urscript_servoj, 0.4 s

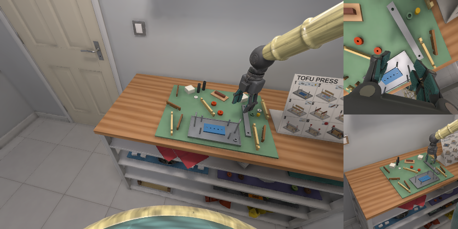R joints 145 25 11 107 -39 -46 -96, 714 -311 156, 0 0 -100, -87 -49 0, 61. Torso joints 649. Base. Camera 132 3 641, 71 3 -70, 5 -100 0
servoj([2.5273, 0.4381, 0.1891, 1.8729, -0.6758, -0.7973, -1.6695])
rq_move(115)
set_torso([0.649])
set_base([0.000, 0.000, 0.0000])

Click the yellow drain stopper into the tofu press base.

servoj([2.4307, 0.6274, 0.2631, 1.7261, -0.8583, -0.9256, -2.2861])
set_base([0.000, 0.000, -0.0006])
